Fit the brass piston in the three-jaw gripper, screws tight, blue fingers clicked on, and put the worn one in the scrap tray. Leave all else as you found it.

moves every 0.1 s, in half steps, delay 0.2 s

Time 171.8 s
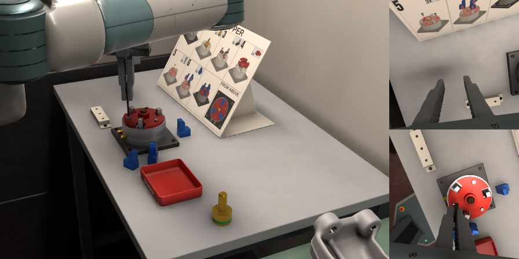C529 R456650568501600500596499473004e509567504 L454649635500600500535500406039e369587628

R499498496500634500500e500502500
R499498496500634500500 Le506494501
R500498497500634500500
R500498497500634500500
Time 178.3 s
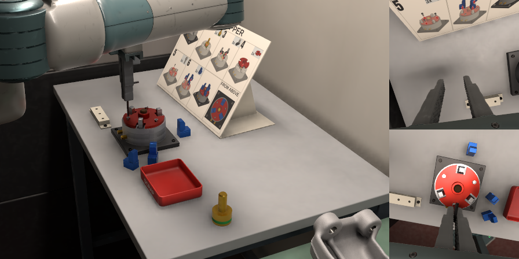C529 R456650568500600499526499404004e509567503 L454649635500600500535500406039e369586628

R499498496502634499500
R499498496502636499500
R498498497502636499500
R498498497500634500500
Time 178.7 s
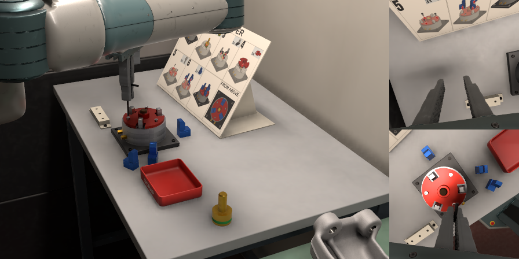C529 R457650568500600499446500416004e510569503 L454649635500600500535500406039e369586628

R498498497500634500500e498508501
R500498497500634500500
R500498497500634500500
R498496497500634500500
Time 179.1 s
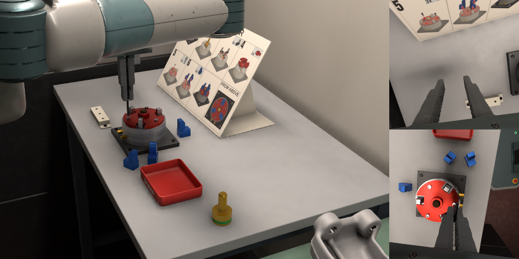C529 R456650568500600500401500483004e510571503 L454649635500600500535500406039e369586629

R498498497500634500500
R498498497500634500500
R499498498499634498500
R500498497499634498500
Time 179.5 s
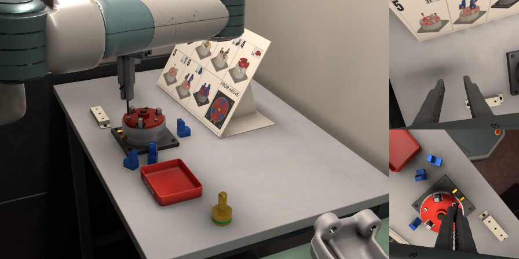C529 R456650568499600500421499561004e510573502 L454649635500600500535500406039e369586629

R500498497499632498500
R499504496500598500500
R499508496500550500500
R500508497502480499500
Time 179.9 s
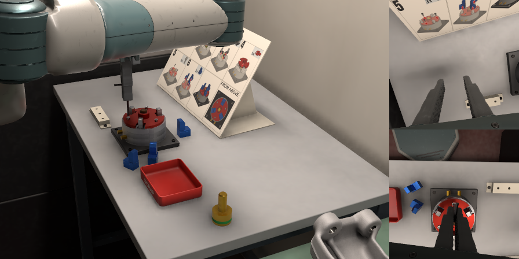C529 R456650568500600500490500600004e510575502 L454649635500600500535500406039e369586629

R499504498502420499500
R499500498502382499500
R500498497500368500500
R500498497501364502500
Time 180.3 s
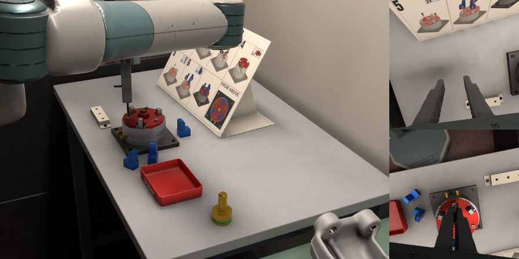C529 R456651568500600500474500596004e510575502 L454649635500600500535500406039e369586629

R500498497501364502500
R500498497503364500500
R500498497502364499500
R500498497502362499500
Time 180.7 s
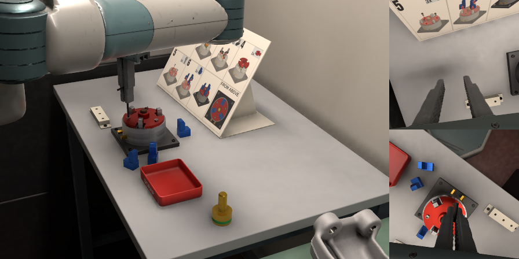C529 R456651568500600500416500554004e510573502 L454649635500600500535500406039e369586629

R500498497500362500500
R500498497500362500500
R500498497500364500500
R499498498501364502500
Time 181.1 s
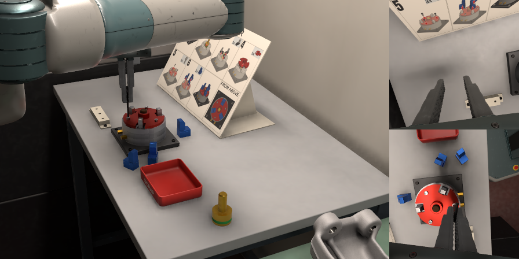C529 R456651568500600500407500463004e510570503 L454649635500600500535500406039e369586629

R499498498500364500500
R499498498500364500500
R499498498500362500500
R500498497500362500500
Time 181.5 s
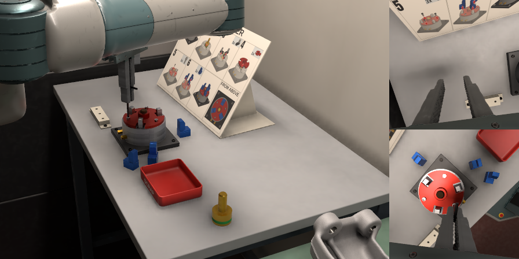C529 R456651568500600500466500406004e509569503 L454649635500600500535500406039e369586629

R500498497500364500500
R500498497501364502500
R499498498500364500500
R499498498500364500500
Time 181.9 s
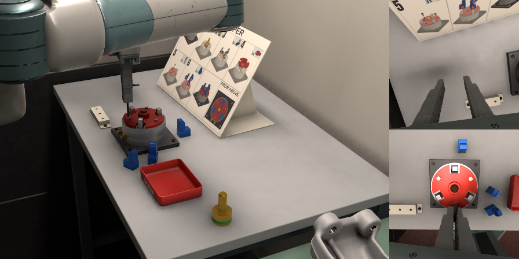C529 R456651568500600500548500412004e509567503 L454649635500600500535500406039e369586629

R499498498500364500500
R500498497500362500500
R500498497501362502500
R500498497503364500500e500490500
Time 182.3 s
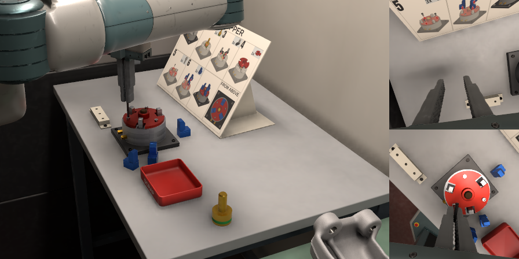C529 R456651568500600499597500477004e509566504 L454649635500600500535500406039e369586629

R500498497502394499500
R499498498502438499500
hold
hold
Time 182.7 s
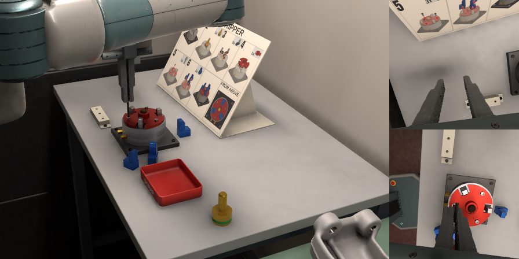C529 R456651568500600500587500549004e509565504 L454649635500600500535500406039e369586628

hold
R500496497
R500486497500504500500
R502476496500512500500
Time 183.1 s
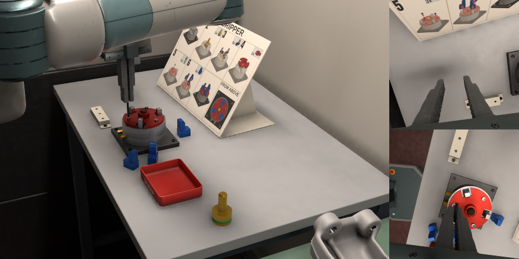C529 R456651568500600500584500554004e509564504 L454649635500600500535500406039e369586628

R502468496500534500500
R506466495500560500500
R509476496500590500500
R511488495500612500500
